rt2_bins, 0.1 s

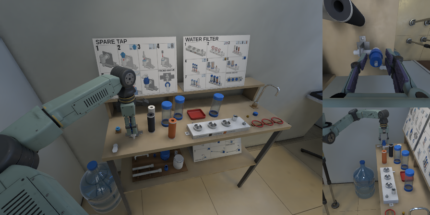R 711 2 98, -1 0 -100, -100 7 1, 48. Base. Camera 242 -21 518, 80 -20 -57, -25 -97 0

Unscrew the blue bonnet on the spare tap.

0 128 128 127 128 128 128 238 128 128 128
